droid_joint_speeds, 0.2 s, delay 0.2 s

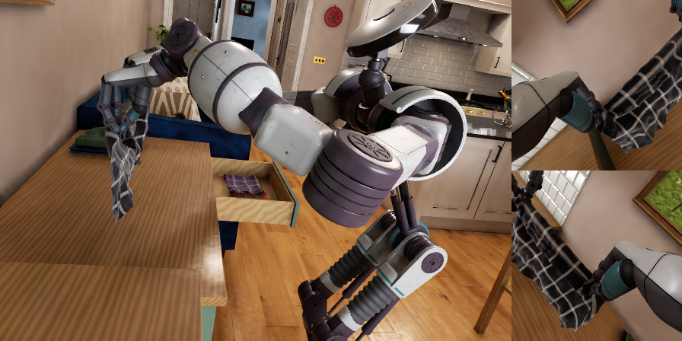R joints 93 41 -40 106 55 -85 20, 807 -173 1181, 21 -1 -98, 89 42 19, 0, tips 21 48 153, 30 64 155, 3 60 154. L joints 116 50 -73 109 59 -72 44, 803 161 1178, 21 0 -98, -95 25 -20, 0, tips 22 -47 152, 30 -62 155, 8 -54 151. Torso joints 443. Base. Camera 659 1045 1436, -20 -91 -35, -98 16 15

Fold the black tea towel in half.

[0.00, 0.00, 0.00, 0.02, 0.00, -0.01, 0.01, 1.00, 0.000, 0.000, 0.000, 0.000, 0.000, 0.000, 0.000, 0.000, 0.000, 0.00, 0.01, 0.00, 0.02, 0.00, 0.00, 0.01, 1.00, 0.000, 0.000, 0.000, 0.000, 0.000, 0.000, 0.000, 0.000, 0.000, 0.000, 0.000, 0.000, 0.00]
